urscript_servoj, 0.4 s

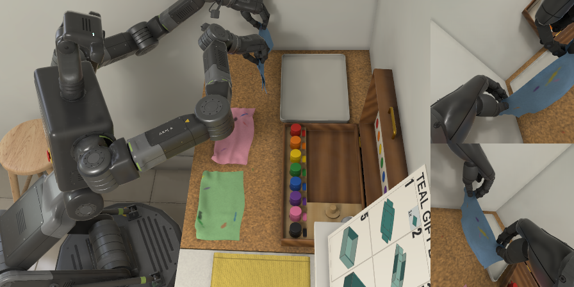R joints 107 2 -89 75 -134 76 -113, 646 88 180, 29 -8 -95, 95 17 27, 0, tips 16 40 123, 24 55 125, 7 53 124, -10 43 56, -22 42 51. L joints 73 30 -26 73 55 -68 -15, 724 250 177, 34 -8 -94, -81 48 -33, 0, tips 16 -42 125, 23 -58 125, 7 -54 127, -10 -43 56, -22 -42 51. Torso joints 174. Base. Camera 114 -1193 1433, 17 62 -77, 93 -36 -8
servoj([1.8752, 0.0356, -1.5609, 1.3168, -2.3445, 1.3310, -1.9724]) # right
rq_move(255) # right
set_thumb([0.016, 0.040, 0.123]) # right
set_index([0.024, 0.055, 0.125]) # right
set_middle([0.007, 0.053, 0.124]) # right
set_ring([-0.010, 0.043, 0.056]) # right
set_little([-0.022, 0.042, 0.051]) # right
servoj([1.2809, 0.5298, -0.4515, 1.2818, 0.9560, -1.1876, -0.2642]) # left
rq_move(255) # left
set_thumb([0.016, -0.042, 0.125]) # left
set_index([0.023, -0.058, 0.125]) # left
set_middle([0.007, -0.054, 0.127]) # left
set_ring([-0.010, -0.043, 0.056]) # left
set_little([-0.022, -0.042, 0.051]) # left
set_torso([0.174])
set_base([0.000, 0.000, 0.0000])

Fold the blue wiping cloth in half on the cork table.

servoj([1.8757, 0.0373, -1.5642, 1.3089, -2.3508, 1.3203, -1.9788]) # right
rq_move(254) # right
set_thumb([0.016, 0.048, 0.121]) # right
set_index([0.022, 0.049, 0.123]) # right
set_middle([0.006, 0.050, 0.123]) # right
set_ring([-0.011, 0.042, 0.056]) # right
set_little([-0.021, 0.042, 0.052]) # right
servoj([1.2862, 0.5209, -0.4529, 1.2668, 0.9547, -1.1758, -0.2729]) # left
rq_move(254) # left
set_thumb([0.016, -0.054, 0.120]) # left
set_index([0.023, -0.055, 0.124]) # left
set_middle([0.006, -0.045, 0.123]) # left
set_ring([-0.011, -0.044, 0.055]) # left
set_little([-0.021, -0.042, 0.051]) # left
set_base([0.000, 0.000, 0.0002])
